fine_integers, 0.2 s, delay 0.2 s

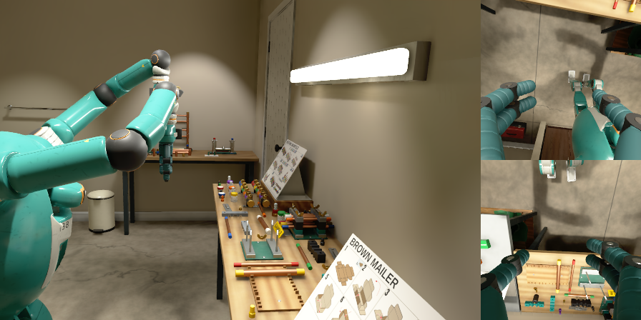R 435 -24 358, 0 0 -100, 0 100 0, 75, tips 0 -51 146, 12 41 147, -12 41 147. L 424 291 476, 1 0 -100, 0 -100 0, 73, tips 0 51 146, 12 -39 141, -12 -39 141. Base. Camera 418 -1120 607, 22 96 -19, 98 -21 3
43535,-2442,35830,17,-31374,3,7455,0,-5070,14587,1152,4095,14684,-1151,4095,14684,42379,29106,47562,-31410,-8,-100,7277,0,5062,14604,1152,-3925,14149,-1152,-3925,14149,0,0,0

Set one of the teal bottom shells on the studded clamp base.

43802,-2350,35730,20,-31378,5,5200,0,-3630,14587,1151,3094,14686,-1151,3094,14686,42667,29252,47451,-31425,-13,-48,4392,0,3577,13279,1151,-2304,13078,-1151,-2304,13078,6758,2663,49
